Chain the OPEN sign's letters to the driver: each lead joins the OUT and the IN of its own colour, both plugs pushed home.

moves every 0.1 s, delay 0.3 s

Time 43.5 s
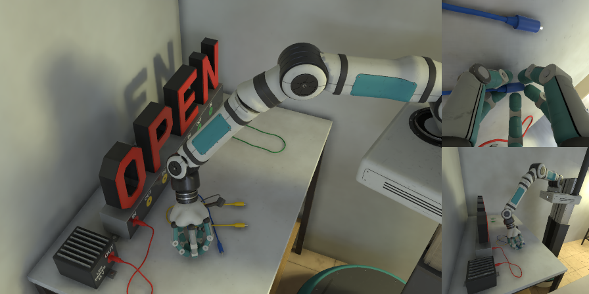C544 R479773430510584447454457422024t500481646i518494645m512516646r489516645l481494646e543646460

Rt500501500
R502500500500500500500
hold
hold
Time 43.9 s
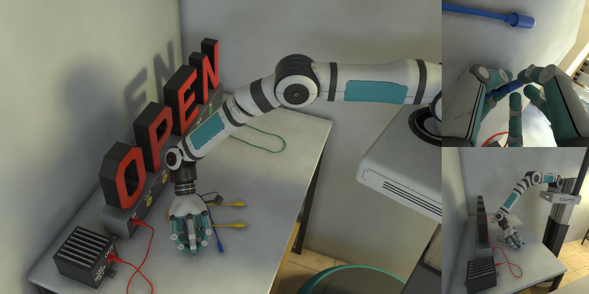C544 R478772430513568428452441435022t500481646i518494645m512516646r489515645l482494646e542657467

Rm500501500l500499500
Rt500499500i501500501m501501500r499501501l499499500
Rt500497500i502499501m502502501r498503501l498499501
Rt500496501i503499501m502503501r497503501l497499501
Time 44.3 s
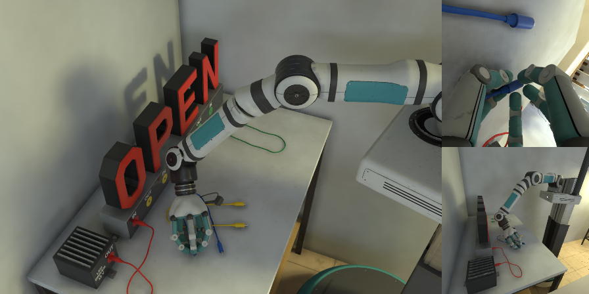C544 R478772430513568428452441436021t500481646i518494645m511515646r489515645l482494646e542657467

hold
hold
R502498500t500501500m500499500r501500500l501500500
Ri499500500r501499500
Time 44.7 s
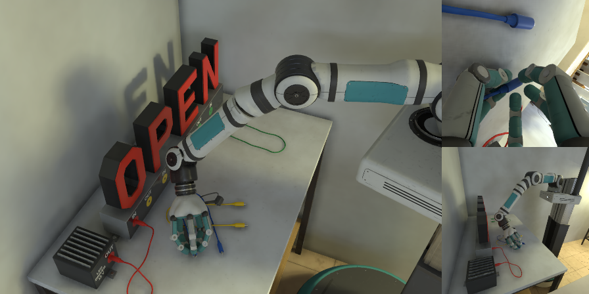C544 R478772430513568428452441436026t500479646i520493646m512517646r488517646l480493646e542657467

Rt500503500m499499500l502501500
Rt500504498i496502498m497496498r503496498l505502498
R501498500t500511494i486505492m491488492r509488492l515505491
Rt500511494i485505492m491488492r509488492l516504491
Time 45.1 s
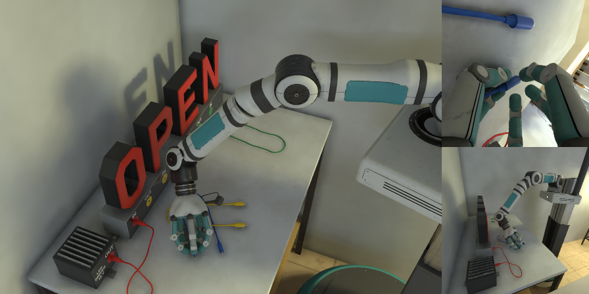C544 R479772430513568428452441435028t500478647i521493646m513518646r487518646l479493647e542657467

Rt500506497i492502496m495493496r505494496l509502495
Rt500505498i493502497m496495497r503495497l508502497
Rt500507496i490503494m495492495r505493495l510503494
R502498500t500508496i489504493m494491494r506491494l512503493
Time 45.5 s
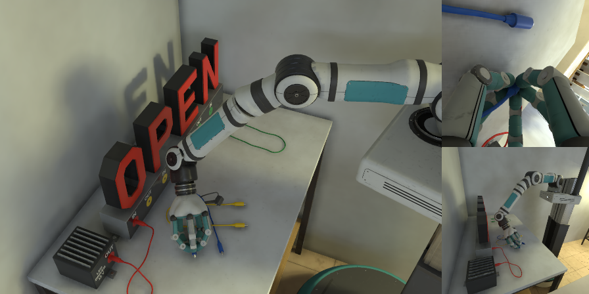C544 R478772430513568428452441435010t500486643i512496642m507510642r493510642l488497642e542657467

R502496500
R502487502503503499500
R502476504506507499500i489503493
R504468509508511499500t500508495i488504492m493491493r506491493l512503493
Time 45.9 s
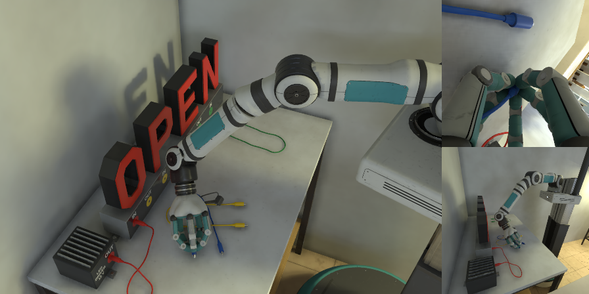C544 R479772430513568428452441435009t500486643i512496642m507510642r493509642l488497643e542657467

R506466515511515498500
R508466523513519498500t500510494i485505490m492489491r508488491l515504491
R509470527513520499500t500512492i483505487m490486488r509486488l517505488
R507482518508513500500i482505486r510485487l518505487
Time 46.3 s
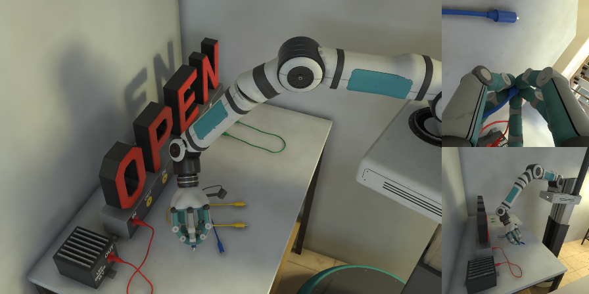C544 R479763432507573432444447436009t500486644i512496642m507509642r494509642l488497643e544642467

R503494506t500512492i482505487
Rt500510494i485504490m492488491r508488490l515504490
Rt500506496i490503493m495492494r505492494l510502494
hold
